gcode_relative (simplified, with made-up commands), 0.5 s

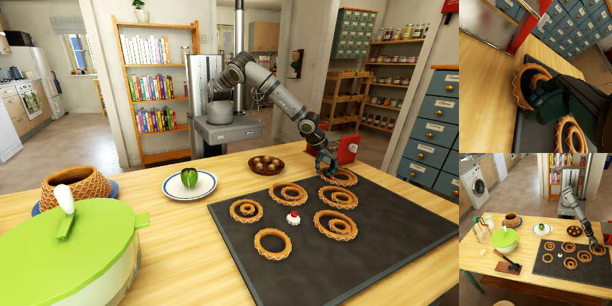R 523 253 32, -5 -9 -99, 50 86 -10, 20, tips 13 23 104, 17 56 105, 3 56 105. Base. Camera 1023 -360 433, -84 36 -41, 39 92 -1

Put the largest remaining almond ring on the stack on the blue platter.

G91 G1 X-2.9 Y-4.9 Z-7.3 A0.0 B0.0 C0.0 S20.6
